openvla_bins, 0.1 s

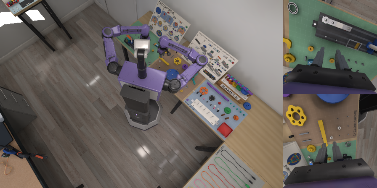R 195 -369 1431, 4 31 95, -74 65 -19, 21. L 39 -506 1529, 3 32 95, -77 -60 23, 37. Base. Camera 1374, -4 -31 -95

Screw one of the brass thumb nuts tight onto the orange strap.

128 128 128 128 128 128 57 133 118 137 128 127 123 100 128 128 128
